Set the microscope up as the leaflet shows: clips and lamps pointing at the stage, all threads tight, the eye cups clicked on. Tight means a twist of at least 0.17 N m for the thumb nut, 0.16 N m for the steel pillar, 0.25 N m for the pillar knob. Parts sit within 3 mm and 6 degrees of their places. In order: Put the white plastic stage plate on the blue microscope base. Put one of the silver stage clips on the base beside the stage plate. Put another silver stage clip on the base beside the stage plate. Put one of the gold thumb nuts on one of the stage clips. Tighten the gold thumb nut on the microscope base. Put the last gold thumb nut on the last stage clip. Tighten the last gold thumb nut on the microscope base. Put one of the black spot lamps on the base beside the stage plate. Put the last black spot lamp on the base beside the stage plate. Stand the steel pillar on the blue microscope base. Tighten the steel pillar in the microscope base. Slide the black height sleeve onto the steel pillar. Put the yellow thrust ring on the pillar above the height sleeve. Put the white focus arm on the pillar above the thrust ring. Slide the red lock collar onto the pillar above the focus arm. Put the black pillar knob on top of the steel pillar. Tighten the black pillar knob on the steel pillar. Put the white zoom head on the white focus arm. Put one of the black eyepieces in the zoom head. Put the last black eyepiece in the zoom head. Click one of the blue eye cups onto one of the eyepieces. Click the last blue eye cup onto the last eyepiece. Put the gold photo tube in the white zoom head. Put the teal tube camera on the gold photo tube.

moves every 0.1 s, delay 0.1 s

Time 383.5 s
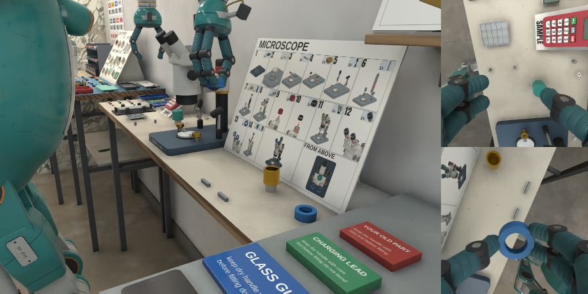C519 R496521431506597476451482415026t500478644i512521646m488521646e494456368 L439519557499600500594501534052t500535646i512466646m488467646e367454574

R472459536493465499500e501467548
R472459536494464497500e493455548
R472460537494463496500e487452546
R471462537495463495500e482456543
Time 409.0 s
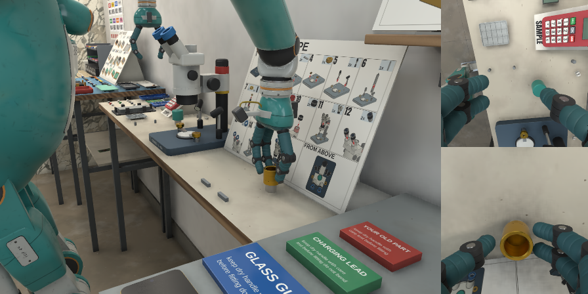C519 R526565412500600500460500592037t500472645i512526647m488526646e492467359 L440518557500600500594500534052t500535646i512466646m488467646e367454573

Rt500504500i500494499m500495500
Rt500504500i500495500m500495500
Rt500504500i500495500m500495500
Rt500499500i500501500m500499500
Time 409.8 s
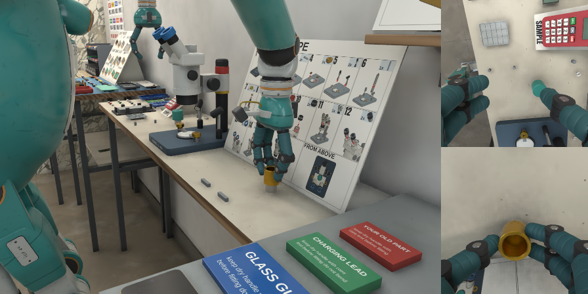C519 R526565412500600500460500592023t500479645i512518646m488519646e492467359 L440518557500600500594500534052t500535646i512466646m488467646e367454573

R500498500t500528487i500477491m500477491
R500494500t500527487i500477490
R500488500
R500481501m500477490
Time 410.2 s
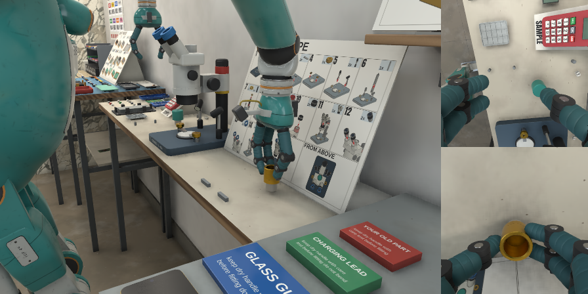C519 R526564412500600499460501592021t500480644i512518646m488519646e491466358 L440518557500600500594500534052t500535646i512466646m488467646e367454573

R500477501
R500480500
R500487500
hold
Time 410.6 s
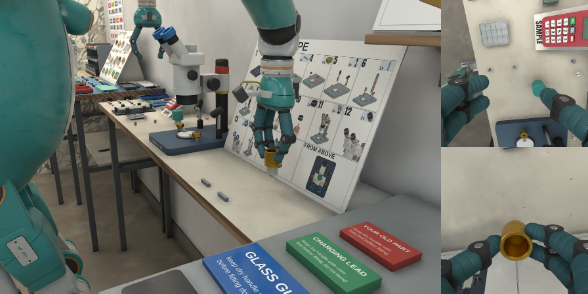C519 R526555412500600500460501592021t500480644i512518646m488519646e490462356 L440518557500600500594500534052t500535646i512466646m488467646e367454573

R500498500
hold
hold
R498496504500493500500
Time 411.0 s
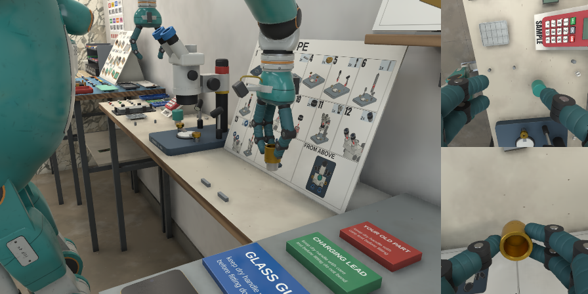C519 R526554412500600500460500592021t500480644i512518646m488519646e490461356 L440518557500600500594500534052t500535646i512466646m488467646e367454574

R495492509500484500500
R491487516500473500500e503493507
R488482522500463501500e503491509
R486478527501456501500e504492510
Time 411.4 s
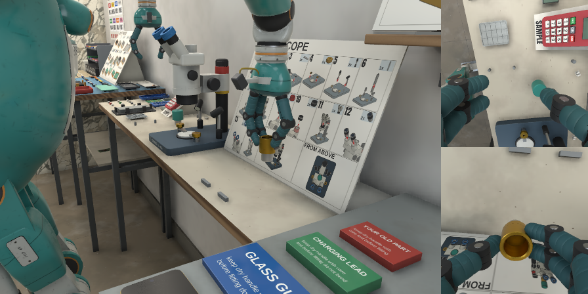C519 R523549418500600499434501575021t500480644i512518646m488519646e490459357 L440519557500600500594500534052t500535646i512466646m488467646e367454574

R485476528501453501500e504492511
R484478528500451501500e505494514
R485475529500451500500e504492515
R484477529500451501500e505493516
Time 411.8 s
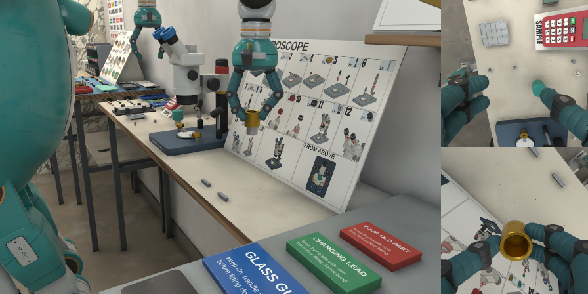C519 R516539430500600500401500512021t500480644i512518646m488519646e492456362 L440518557500600500594500534052t500535646i512466646m488467646e367454574

R484477529500451501500e505493517
R485477528500451501500e505493518
R485475528501451501500t500526488
R484477529500451501500
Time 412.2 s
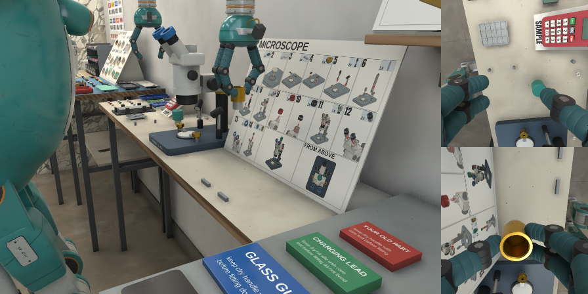C519 R509528442499600499419499441021t500480644i512518646m488519646e494453370 L440518557500600500594500534052t500535646i512466646m488467646e367454574

R484476529500451500500
R484476529500451500500
R484476529500450501500e502491525
R484477528500451501500
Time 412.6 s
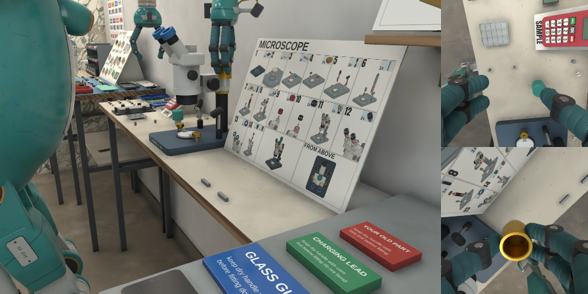C519 R501518455500600499482499402021t500480644i512518646m488519646e496450380 L440518557500600500594500534052t500535646i512466646m488467646e367454574

R484476528501451500500
R484476528501451500500
R485476529500451500500
R484476529500450500500
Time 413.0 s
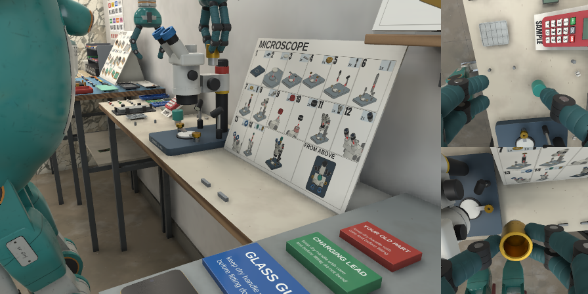C519 R494507467501600499555499416021t500480644i512518646m488519646e496447391 L440518557500600500594500534052t500535646i512466646m488467646e367454574

R484477528500451500500e495492528
R484477528500451500500e494491529
R484475528500451500500e493492529
R484478528500451500500e493495529
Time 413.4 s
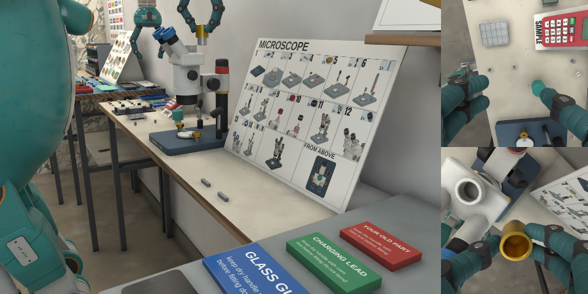C519 R487497480502600499597498477021t500480644i512518646m488519646e494444404 L440518557500600500594500534052t500535646i512466646m488467646e367454573

R485477528501452500500
R487487523500458500500
R490499516500467500500
R495509508501479500500
